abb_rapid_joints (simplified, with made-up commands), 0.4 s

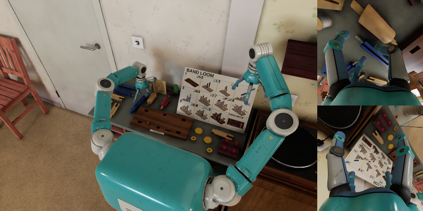R joints 118 53 -74 61 109 -115 -51, 525 -248 361, 0 0 -100, 1 100 0, 126, tips 0 -73 123, 72 0 123, 0 72 123, -72 0 123. L joints 93 57 -97 56 -69 79 -82, 598 396 54, -3 0 -100, -11 -99 0, 30, tips 0 22 123, 62 0 124, 0 -22 123, -98 0 107. Torso joints 326. Base. Camera -344 -277 1125, 60 36 -72, 44 -89 -8
T_ROB_R: MoveAbsJ [117.7,52.9,-73.6,60.8,109.5,-115.1,-51.0], v10, fine, tool0;
T_ROB_R: g_MoveTo 126.1;
T_ROB_R: Set_thumb [0.0,-72.6,123.2];
T_ROB_R: Set_index [72.4,0.0,123.3];
T_ROB_R: Set_middle [0.0,72.4,123.3];
T_ROB_R: Set_ring [-72.4,0.0,123.3];
T_ROB_L: MoveAbsJ [92.9,56.6,-97.5,55.8,-69.1,79.0,-81.6], v10, fine, tool0;
T_ROB_L: g_MoveTo 30.1;
T_ROB_L: Set_thumb [0.0,21.6,123.2];
T_ROB_L: Set_index [62.4,0.0,123.7];
T_ROB_L: Set_middle [0.0,-21.8,123.2];
T_ROB_L: Set_ring [-97.7,0.0,107.1];
Set_torso [325.5];
Set_base [0.0,0.0,0.0];

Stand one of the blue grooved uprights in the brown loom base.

T_ROB_L: MoveAbsJ [90.2,55.8,-97.4,54.8,-69.6,76.6,-82.3], v80, fine, tool0;
T_ROB_L: g_MoveTo 29.7;
T_ROB_L: Set_thumb [0.0,21.9,122.9];
T_ROB_L: Set_index [63.1,0.0,123.8];
T_ROB_L: Set_middle [0.0,-21.2,123.7];
T_ROB_L: Set_ring [-99.2,0.0,105.6];
